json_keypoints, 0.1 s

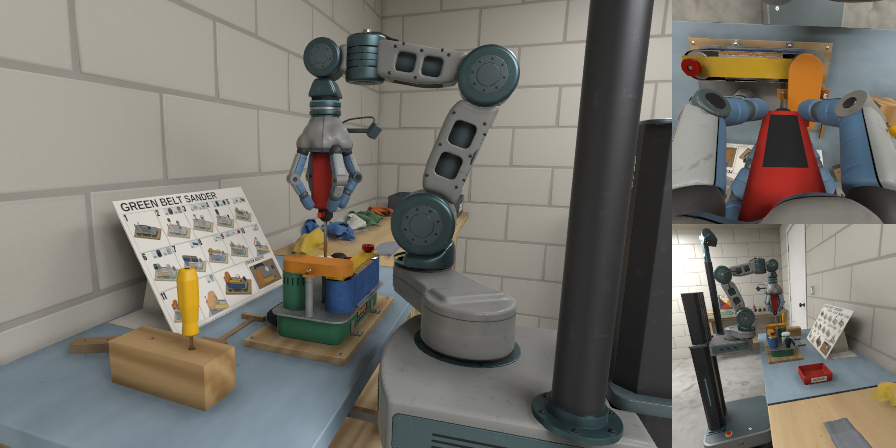R 337 -136 273, 0 0 -100, 73 68 0, 48, tips 0 -35 156, 33 0 157, 0 32 156, -33 0 157. Base. Camera 64 668 370, 29 -94 -17, -95 -30 1
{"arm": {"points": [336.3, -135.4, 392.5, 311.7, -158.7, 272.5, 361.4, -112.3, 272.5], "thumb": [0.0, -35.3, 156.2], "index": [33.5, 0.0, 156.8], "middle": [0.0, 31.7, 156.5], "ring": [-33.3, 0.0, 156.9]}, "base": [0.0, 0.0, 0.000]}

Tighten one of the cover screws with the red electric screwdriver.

{"arm": {"points": [336.7, -135.4, 392.0, 317.0, -153.6, 272.0, 356.1, -117.6, 271.9], "thumb": [0.0, -4.2, 140.9], "index": [-12.5, -3.0, 127.9], "middle": [0.0, -11.4, 129.4], "ring": [12.8, 0.0, 127.9]}}
